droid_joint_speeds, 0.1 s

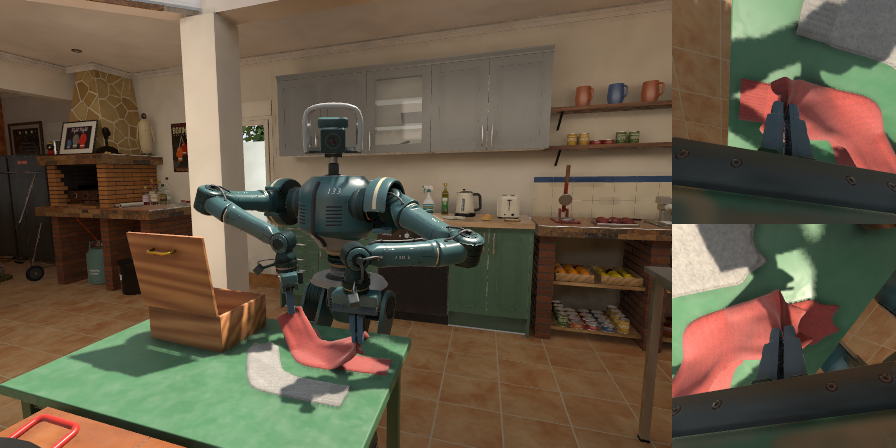R joints 96 10 -113 112 -90 63 -36, 310 21 94, -6 5 -100, -69 -73 0, 3. L joints 51 63 -59 111 77 -94 57, 393 299 98, -8 -2 -100, 22 -97 0, 4. Torso joints 419. Base. Camera 1189 751 498, -83 -54 -13, -54 84 -1

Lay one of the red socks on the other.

[-0.16, -0.43, -0.21, 0.07, -0.39, 0.07, 0.64, 0.96, -0.44, 0.42, -0.10, 0.47, -0.39, 0.57, 0.17, 0.94, 0.000, 0.000, 0.000, 0.00]
